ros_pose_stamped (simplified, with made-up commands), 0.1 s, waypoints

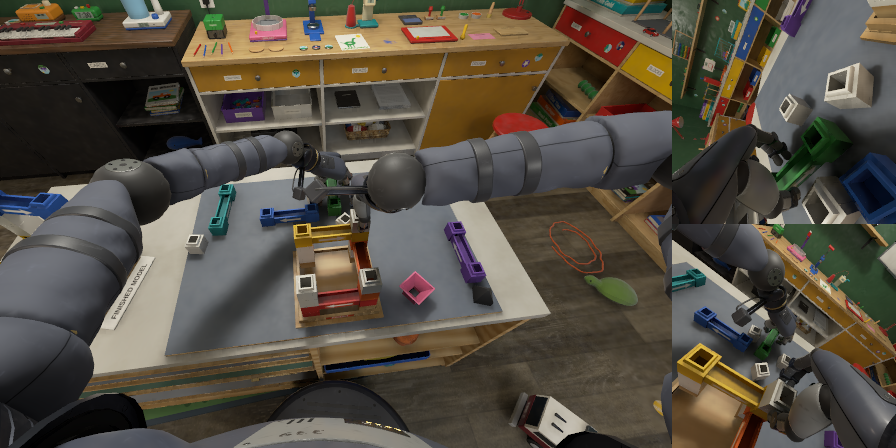R 475 -21 170, -1 1 -100, 99 16 -1, 30, tips 16 22 124, 23 68 125, 6 68 125, -11 43 56, -22 42 51. L 695 55 37, 37 7 -93, -17 99 0, 37, tips 15 -21 124, 24 -73 125, 6 -73 125, -10 -41 66, -22 -39 60. Base. Head 4 53. Camera 124 5 610, 60 4 -80, 7 -100 0
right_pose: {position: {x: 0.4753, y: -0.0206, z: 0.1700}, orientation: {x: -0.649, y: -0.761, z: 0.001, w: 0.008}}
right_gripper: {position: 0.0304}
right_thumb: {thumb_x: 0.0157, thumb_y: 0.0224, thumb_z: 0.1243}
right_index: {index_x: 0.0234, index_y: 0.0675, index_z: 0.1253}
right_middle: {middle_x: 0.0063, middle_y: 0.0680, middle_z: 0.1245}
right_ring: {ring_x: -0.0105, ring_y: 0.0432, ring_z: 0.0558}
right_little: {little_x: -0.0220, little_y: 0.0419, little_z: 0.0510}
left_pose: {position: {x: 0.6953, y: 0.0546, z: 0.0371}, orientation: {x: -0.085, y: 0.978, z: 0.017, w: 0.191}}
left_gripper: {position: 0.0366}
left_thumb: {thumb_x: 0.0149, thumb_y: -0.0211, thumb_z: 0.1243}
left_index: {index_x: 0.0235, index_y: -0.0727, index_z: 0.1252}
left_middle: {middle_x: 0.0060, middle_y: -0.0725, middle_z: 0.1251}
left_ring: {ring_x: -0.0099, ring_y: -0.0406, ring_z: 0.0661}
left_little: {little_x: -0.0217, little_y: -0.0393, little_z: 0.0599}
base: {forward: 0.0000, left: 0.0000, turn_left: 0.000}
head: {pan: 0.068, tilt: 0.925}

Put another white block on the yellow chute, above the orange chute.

right_pose: {position: {x: 0.4748, y: -0.0209, z: 0.1680}, orientation: {x: -0.649, y: -0.761, z: 0.003, w: 0.008}}
right_gripper: {position: 0.0161}
right_thumb: {thumb_x: 0.0187, thumb_y: 0.0475, thumb_z: 0.1173}
right_index: {index_x: 0.0226, index_y: 0.0538, index_z: 0.1214}
right_middle: {middle_x: 0.0059, middle_y: 0.0576, middle_z: 0.1208}
right_ring: {ring_x: -0.0103, ring_y: 0.0427, ring_z: 0.0558}
right_little: {little_x: -0.0209, little_y: 0.0401, little_z: 0.0519}
left_pose: {position: {x: 0.6964, y: 0.0557, z: 0.0329}, orientation: {x: -0.080, y: 0.979, z: 0.016, w: 0.188}}
left_gripper: {position: 0.0273}
left_thumb: {thumb_x: 0.0149, thumb_y: -0.0261, thumb_z: 0.1243}
left_index: {index_x: 0.0235, index_y: -0.0687, index_z: 0.1252}
left_middle: {middle_x: 0.0060, middle_y: -0.0676, middle_z: 0.1251}
left_ring: {ring_x: -0.0099, ring_y: -0.0409, ring_z: 0.0661}
left_little: {little_x: -0.0214, little_y: -0.0393, little_z: 0.0594}
head: {pan: 0.065, tilt: 0.925}
